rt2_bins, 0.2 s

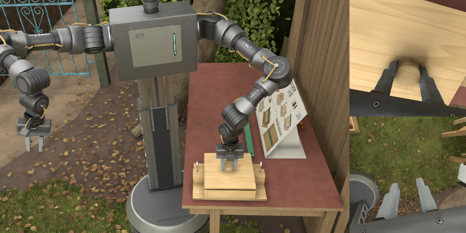R 419 -516 1133, 0 -27 -96, 2 -96 27, 31. L 451 234 891, 0 0 -100, 23 97 0, 39. Base. Camera 1477 -125 1968, -80 11 -59, 17 98 -5

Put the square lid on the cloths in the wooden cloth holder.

0 128 128 128 128 128 128 184 128 128 124 128 128 128 255 128 128 128
